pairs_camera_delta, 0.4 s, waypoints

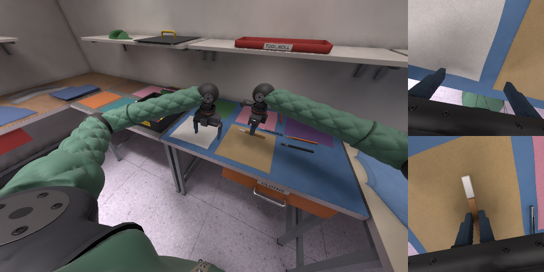R 253 -21 714, 1 76 65, 53 -56 64, 12. L 17 -10 679, 0 76 65, 91 26 -31, 110. Base. Camera 1268, 0 -75 -66

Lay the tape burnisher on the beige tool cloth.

R: position x=-7 y=+21 z=+21 rotation rx=+0.1 ry=-3.7 rz=-3.2 grip=-12 | L: position x=+0 y=+0 z=+0 rotation rx=+0.1 ry=+0.0 rz=+0.0 | base forward=+0 left=+0 turn_left=+0.0
